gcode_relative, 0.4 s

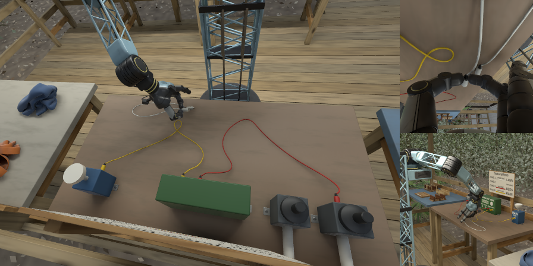R 490 -193 46, -10 42 -90, -99 -12 5, 7, tips 0 -17 158, 30 104 173, 0 14 160, -30 96 176. Camera 967 37 698, -48 -17 -86, -13 98 -13

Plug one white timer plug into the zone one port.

G91 G1 X6.8 Y8.7 Z11.8 A0.0 B0.0 C-2.0 S0.0
